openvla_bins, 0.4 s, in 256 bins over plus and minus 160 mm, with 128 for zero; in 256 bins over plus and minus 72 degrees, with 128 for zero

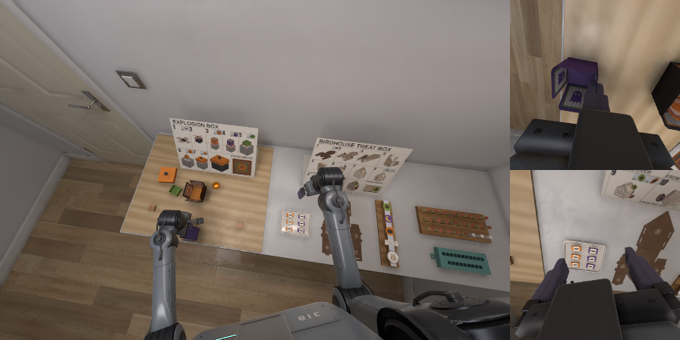R 247 101 806, 0 36 93, 98 -19 7, 94. L -313 265 874, -1 39 92, 13 -91 39, 0. Base. Camera 989, 0 -36 -93

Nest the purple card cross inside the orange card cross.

128 128 128 128 128 128 255 128 128 127 128 128 128 60 128 128 128
